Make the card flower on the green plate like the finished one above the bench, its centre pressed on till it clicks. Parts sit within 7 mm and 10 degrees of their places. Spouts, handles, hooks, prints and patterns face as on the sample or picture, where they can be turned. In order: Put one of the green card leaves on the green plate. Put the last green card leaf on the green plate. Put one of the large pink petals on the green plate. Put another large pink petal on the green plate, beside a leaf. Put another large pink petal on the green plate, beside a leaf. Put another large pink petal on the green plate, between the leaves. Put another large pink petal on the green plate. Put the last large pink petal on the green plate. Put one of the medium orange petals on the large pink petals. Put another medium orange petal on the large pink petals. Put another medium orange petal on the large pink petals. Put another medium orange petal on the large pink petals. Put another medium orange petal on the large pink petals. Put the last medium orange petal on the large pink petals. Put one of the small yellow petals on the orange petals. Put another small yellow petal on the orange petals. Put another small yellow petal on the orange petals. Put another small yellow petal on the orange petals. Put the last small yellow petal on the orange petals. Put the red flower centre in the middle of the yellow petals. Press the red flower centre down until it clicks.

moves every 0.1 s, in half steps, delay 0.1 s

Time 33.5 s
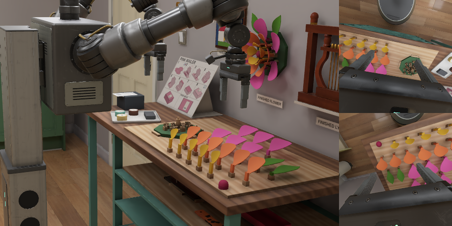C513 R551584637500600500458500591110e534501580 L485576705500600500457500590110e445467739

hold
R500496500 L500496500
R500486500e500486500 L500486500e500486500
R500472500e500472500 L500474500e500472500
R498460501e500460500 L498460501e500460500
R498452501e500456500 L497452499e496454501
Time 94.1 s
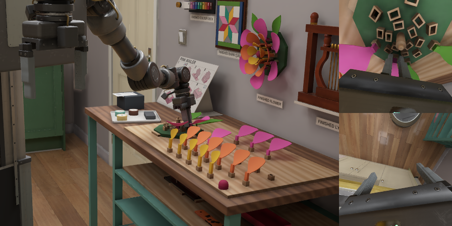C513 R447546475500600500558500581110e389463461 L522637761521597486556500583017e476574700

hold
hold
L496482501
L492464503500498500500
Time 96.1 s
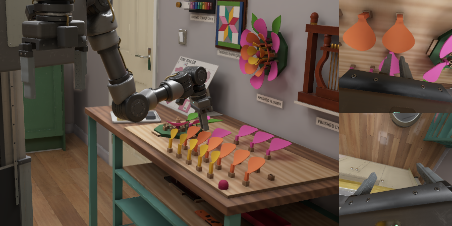C513 R447546474500600500558500581110e389463461 L537630715521597509466499594022e466594664

L504530492495484508500
L501520497496490506500
L500510500
hold
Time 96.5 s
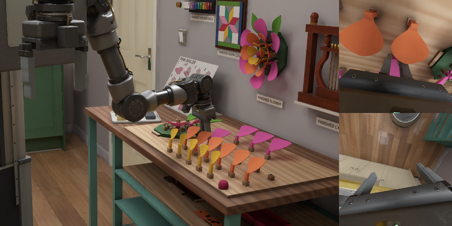C513 R447546474500600500558500581110e389463461 L537636713514599508456499590022e466594666

hold
hold
hold
L503506501
L505512502
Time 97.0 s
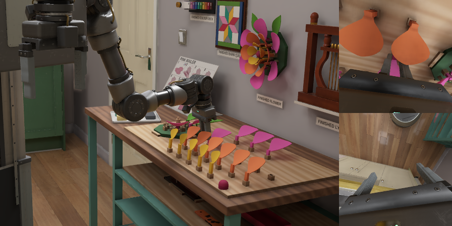C513 R447546474500600500558500581110e389463461 L538637714515599508456500590022e466594666

L505514502
L503514501500500500496
L502510499
L500506500
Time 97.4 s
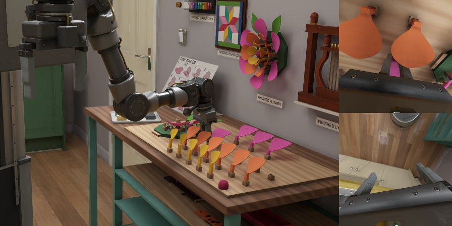C513 R447546474500600500558500581110e389463461 L538639714515599508456500590022e467594666

L500502500
hold
hold
hold
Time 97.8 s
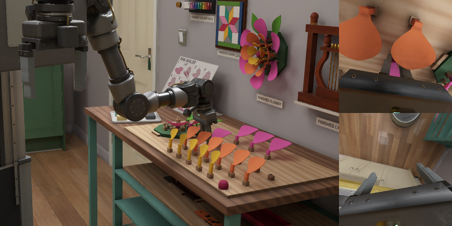C513 R447546474500600500558500581110e389463461 L538640714515599508456500590018e467594665

L500500500500500500496
hold
L500500500500500500497
hold
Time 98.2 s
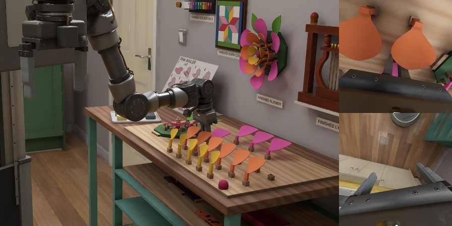C513 R447546474500600500558500581110e389463461 L538640714515599508456500590013e467594665

L500498500500500500497
L500498500500500500497
L500500500500500500497
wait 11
L501488502
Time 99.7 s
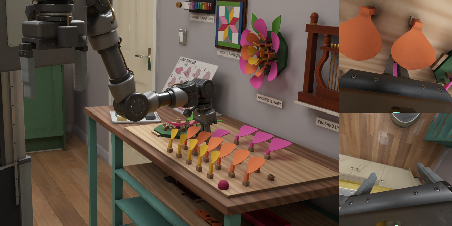C513 R447546474500600500558500581110e389463461 L538640714515599508456500590010e467594665

L501478502
L503462501
L503454501499498498500
L503450508504490492500
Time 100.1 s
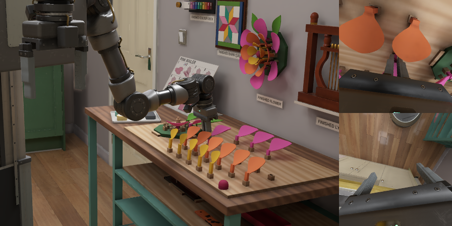C513 R447546474500600500558500581110e389463461 L539633714515599508456500590010e468593667

L499450515510482486500
L491450529512474485500
L481452543512470487500
L475456556511468490500
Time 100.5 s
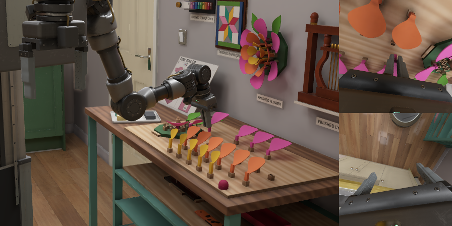C513 R447546474500600500558500581110e389463461 L537623720522596518441498581010e463594671

L470460564512466493500
L464464572511462496500
L462470577508462499500
L462478584506462500500
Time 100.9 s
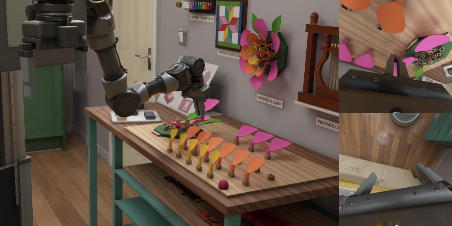C513 R447546474500600500558500581110e389463461 L530615734519593531422495563010e457591682

L462486588504464501500
L461494593503464501500
L463500596501464502500
L463508598496468501500
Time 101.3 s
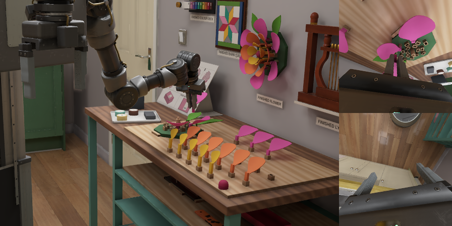C513 R447546474500600500558500581110e389463461 L523614753509593536409493541010e457586692

L465514598494472500500
L466522593491474499500
L467528591490476497500
L471538579490478495500
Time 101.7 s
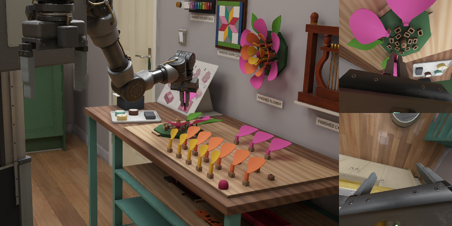C513 R447546474500600500558500581110e389463461 L515618772504595531403496523010e465580698

L476544562490480495500
L484546538492482496500
L492540520495484498500
L496532508497488499500
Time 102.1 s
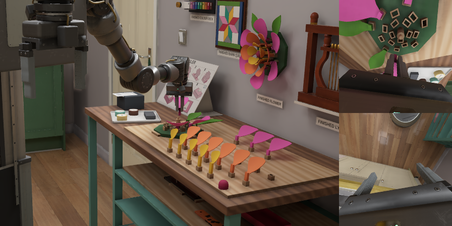C513 R447546475500600500558500581110e389463461 L512627782502597525400500509010e471575702

L499520503
L499512498500498500500
hold
hold
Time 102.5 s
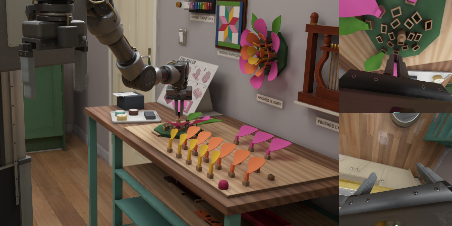C513 R447546474500600500558500581110e389463461 L511630782502597525400500506010e472575702

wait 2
L497506499
L497514499498500501500
L497522499
L500526500
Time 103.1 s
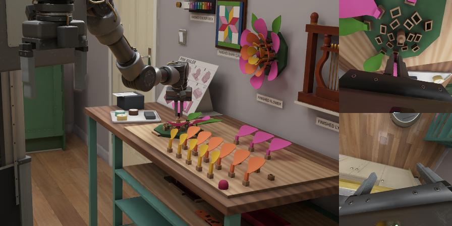C513 R447546474500600500558500581110e389463461 L511632782502597524400500506010e472574702

L500526500
L499522498
hold
L500508500
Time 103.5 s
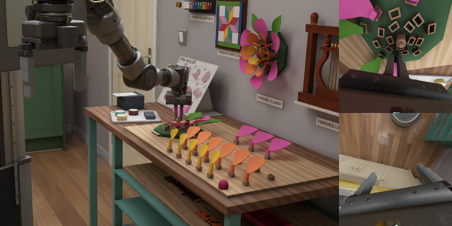C513 R447546474500600500558500581110e389463461 L511636782502597525400500507010e473574702

hold
hold
hold
L498502501500500500507
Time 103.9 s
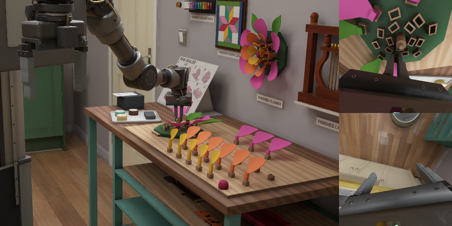C513 R447546474500600500558500581110e389463461 L511636782502597525400500507010e473574702

hold
L500502500
hold
hold
hold
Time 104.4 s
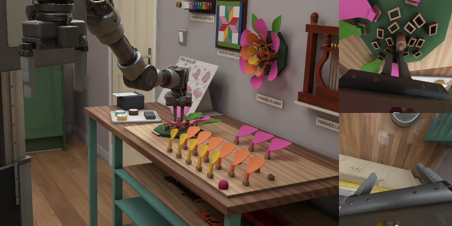C513 R447546474500600500558500581110e389463461 L511637782502597525400500507017e473574702

hold
L499484496
L501466491
L507450483500508500500
L515446476500520500505
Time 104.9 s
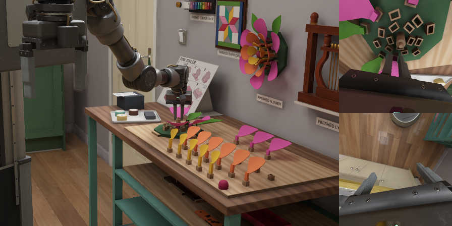C513 R447546475500600500558500581110e389463461 L511632781502597525400500507017e471576701

L536446464500528500500
L560454453499532503500
L578466444499534503500
L585476440499534503500
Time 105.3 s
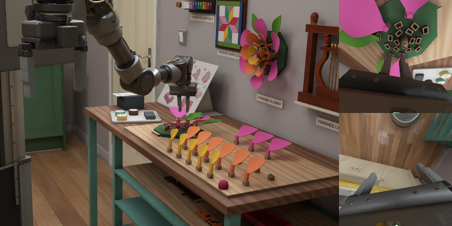C513 R447546474500600500558500581110e389463461 L520622772506597524404499527022e472578698

L587484435499534503500
L586488431498536501500
L582494428498538501500
L580500427498538501500
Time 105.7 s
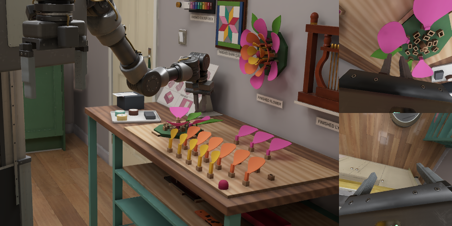C513 R447546474500600500558500581110e389463461 L538619759510597521414498550022e479577693

L577508423498536501500
L574516422496536501500
L569524420496536501500
L565530421494536502500
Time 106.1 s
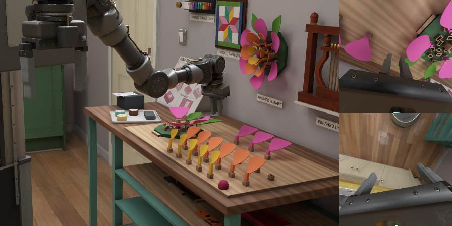C513 R447546474500600500558500581110e389463461 L554621743514598517430498571022e486577686

L555540429494534502500
L544546444494530502500
L531548461496526501500
L520542480496520501500
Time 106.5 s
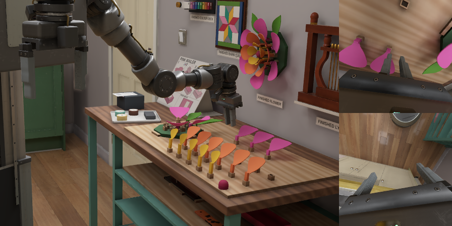C513 R447546474500600500558500581110e389463461 L565630729515598510448499585022e492575681

L510530492498512501500
L504520499498508501500
hold
L500502500
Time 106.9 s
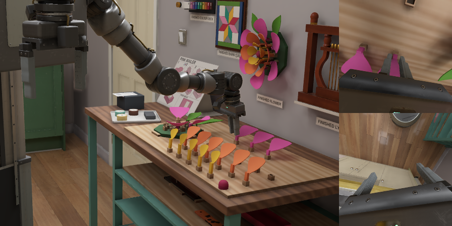C513 R447546475500600500558500581110e389463461 L567635728514599507456500590022e494573681

hold
L500500500
hold
hold
L501508502502500499500
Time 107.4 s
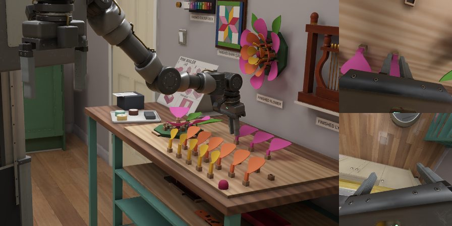C513 R447546474500600500558500581110e389463461 L567636728515599507456500590022e494573681

L501516502
L501520502
L503516501500500500496
L503512501
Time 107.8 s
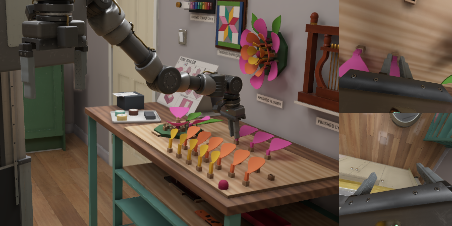C513 R447546474500600500558500581110e389463461 L567639728515599508456500590022e495573682

hold
L500502500500500500496
hold
L500498500500500500497
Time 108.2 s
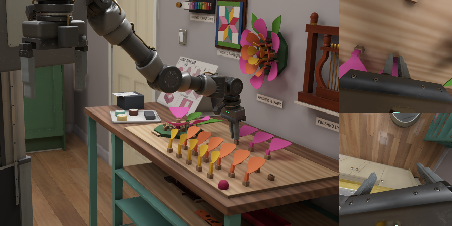C513 R447546474500600500558500581110e389463461 L567640728515599508456500590014e495572682

L500498500
L500500500500500500497
hold
L500500500500500500497
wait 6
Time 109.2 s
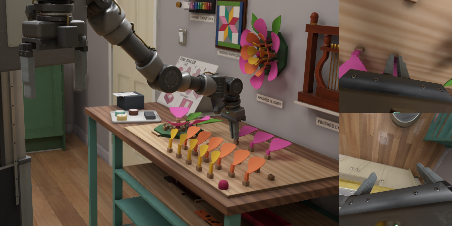C513 R447546474500600500558500581110e389463461 L567640728515599508456500590010e495572682

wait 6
L500488500
L503476501
L503464501
L501454504
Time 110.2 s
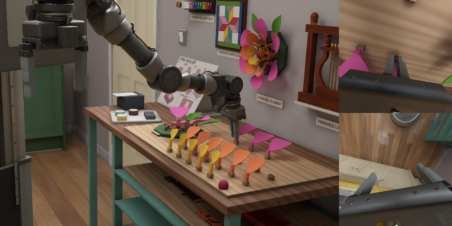C513 R447546474500600500558500581110e389463461 L568637728515599508456500590010e495572682

L496444512503500497500
L487440524504500494500
L471442542504500494500
L457446562504500492500
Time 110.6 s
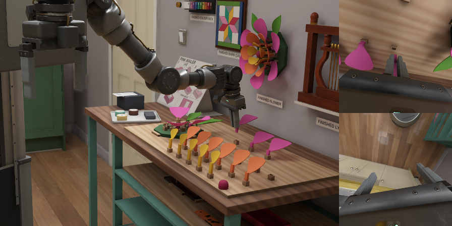C513 R447546474500600500558500581110e389463461 L566625732517598510456499590010e492574683

L444456575504500492500
L437466580504500494500
L435474579505500496500
L431478580505500496500
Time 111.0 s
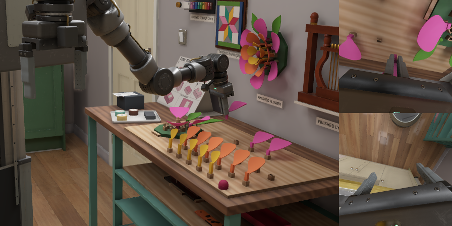C513 R447546475500600500558500581110e389463461 L555617747522597512456499590010e486576688

L428488577503500497500
L425496574501500497500
L423508568
L421520565
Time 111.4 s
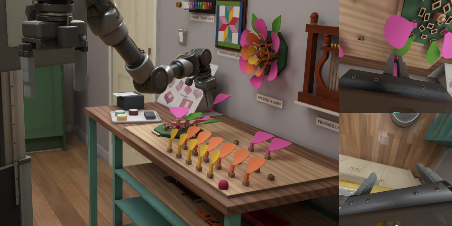C513 R447546474500600500558500581110e389463461 L540615763525596514456499590010e481576694

L425536557498498501500
L435546545
L453550530497500503500
L471548515498500505500
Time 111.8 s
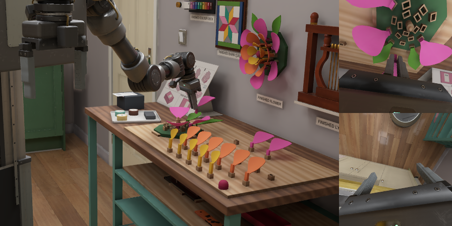C513 R447546475500600500558500581110e389463461 L525622773524596512455500589010e476575698

L486538507
L494528502
hold
L499504498
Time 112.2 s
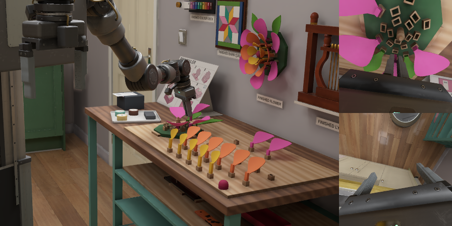C513 R447546474500600500558500581110e389463461 L523630775522597511455500590010e474575700

hold
hold
hold
L499506498
L499514498
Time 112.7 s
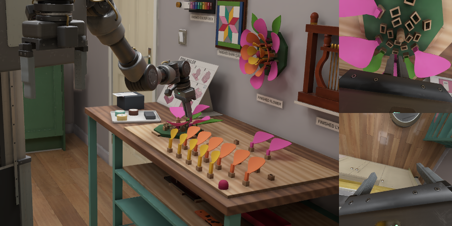C513 R447546474500600500558500581110e389463461 L523630775522597512455500589010e474575700

L499522498
L497526499
L498526501501500497500
L499524498
